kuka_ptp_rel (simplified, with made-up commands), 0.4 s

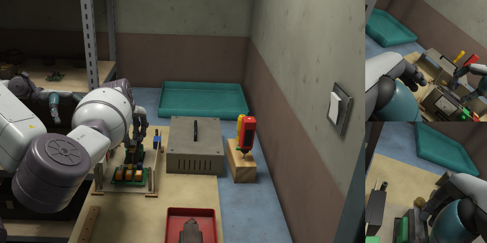R joints 44 59 -56 122 42 -56 29, 557 -182 906, 1 1 -100, 86 52 1, 35, tips 29 28 154, 33 84 155, 9 83 155. L joints -11 32 -14 130 54 -31 43, 416 44 936, 7 -92 -39, -100 -7 0, 105, tips 21 5 153, 30 -121 155, 6 -121 154. Torso joints 553. Base. Camera 76 -1203 1549, 50 74 -45, 84 -55 3

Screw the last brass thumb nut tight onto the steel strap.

R: PTP_REL {A1 0.71, A2 0.54, A3 0.37, A4 -2.26, A5 2.47, A6 1.46, A7 -2.57}
R: GRIP(25.9)
R: SET_thumb({thumb_x -5.5, thumb_y 2.3, thumb_z -0.7})
L: PTP_REL {A1 -0.09, A2 0.02, A3 0.02, A4 0.06, A5 -0.01, A6 0.05, A7 -0.02}
